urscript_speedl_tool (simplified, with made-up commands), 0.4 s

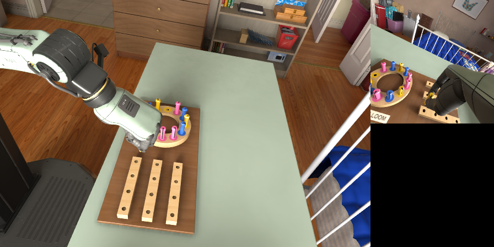R -46 472 409, 2 99 17, 97 2 -25, 0, tips 19 42 148, 22 68 150, 8 53 77, -13 50 68. Camera 582, 9 70 71, 99 -13 0

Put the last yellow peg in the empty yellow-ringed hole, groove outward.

speedl(in_tool([0.147, 0.001, -0.012, -0.12, 0.02, 0.60]), a=5)
rq_move(255)
set_thumb([0.000, 0.000, 0.000])
set_index([0.000, 0.000, 0.000])
set_middle([0.000, 0.000, 0.000])
set_ring([0.000, 0.002, -0.003])
